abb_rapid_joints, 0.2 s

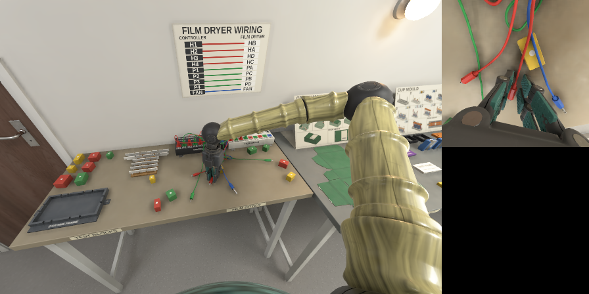R joints 110 44 61 116 98 69 106, 655 -147 24, -2 3 -100, -64 -77 -1, 18. Torso joints 599. Base. Head -17 38. Camera 133 -26 610, 75 -23 -61, -29 -96 0
MoveAbsJ [109.7,43.5,60.7,115.7,98.5,69.4,106.5], vmax, fine, tool0;
g_MoveTo 18.4;
Set_torso [598.6];
Set_base [0.0,0.0,0.0];
Set_head [-16.9,37.9];

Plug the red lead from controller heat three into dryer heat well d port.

MoveAbsJ [109.5,43.5,60.5,115.7,98.1,69.1,106.6], vmax, fine, tool0;
